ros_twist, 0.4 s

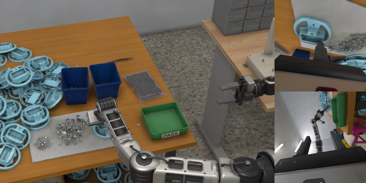R 489 72 135, 0 100 0, 1 0 -100, 60. L 556 539 45, 52 1 -86, -1 100 0, 0. Camera -650 806 1304, 71 -24 -66, -30 -95 3

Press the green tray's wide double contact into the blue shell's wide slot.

right_twist: {linear: {x: 0.000, y: 0.000, z: 0.000}, angular: {x: 0.00, y: 0.00, z: 0.00}}
right_gripper: {position: 0.060}
left_twist: {linear: {x: -0.001, y: 0.019, z: 0.000}, angular: {x: 0.00, y: 0.00, z: 0.00}}
left_gripper: {position: 0.000}
